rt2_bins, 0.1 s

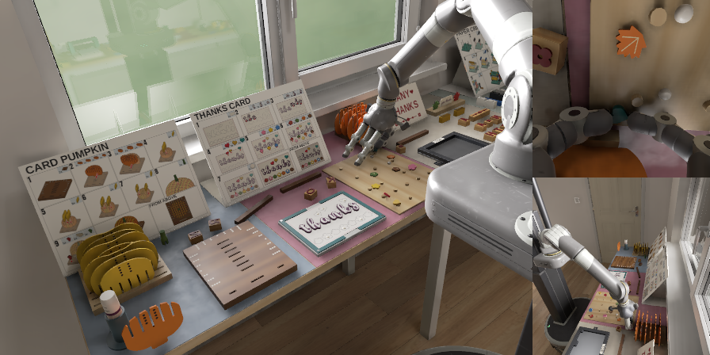R 713 -225 12, 19 8 -98, -15 99 5, 14, tips 0 -21 158, 30 116 164, 0 16 160, -30 110 168. Base. Camera -277 681 701, 78 -37 -51, -48 -87 -10

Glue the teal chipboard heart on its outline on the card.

0 128 128 133 128 128 128 255 128 128 128 128 128 128 128 128 128 128 128 128 128 128 128
